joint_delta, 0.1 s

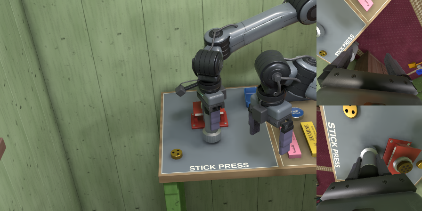R joints 44 -5 -19 38 -50 -77 -135, 595 -71 70, 0 0 -100, 35 -94 0, 40. L joints 15 8 -30 101 36 -114 30, 459 136 159, 0 0 -100, -57 82 0, 94. Torso joints 786. Base. Camera 643 1050 916, 8 -82 -57, -99 -2 -10

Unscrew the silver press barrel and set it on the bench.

R507501483474523525484524 B500500500
